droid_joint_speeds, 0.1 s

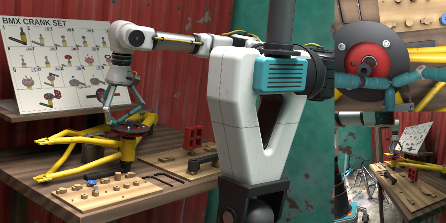R joints 95 24 -87 103 91 -93 16, 574 -4 125, 0 0 -100, 46 89 0, 5, tips 0 -8 166, 9 5 168, -9 5 167. Torso joints 308. Base. Camera -675 800 531, 76 -61 -22, -60 -79 11

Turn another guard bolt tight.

[0.00, 0.00, 0.00, 0.00, 0.00, 0.00, 0.00, 0.93, 0.000, 0.000, 0.000, 0.000, 0.000, 0.000, 0.000, 0.000, 0.000, 0.000, 0.000, 0.000, 0.00]
